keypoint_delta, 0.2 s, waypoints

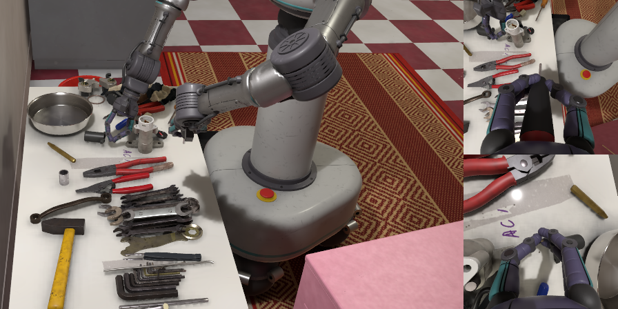R -178 809 1162, -32 85 -42, -95 -32 8, 0, tips 0 -4 96, 8 3 96, -8 5 97. L -12 672 1010, -5 75 66, 100 0 8, 8, tips 0 10 95, 8 -6 95, -8 -12 96. Camera 838, 7 58 81, 99 -11 0

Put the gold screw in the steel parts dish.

R498489504504502499495499499t500501499i500500499m500498499 L501504510492499499508499501t500486493i500503499m500517492
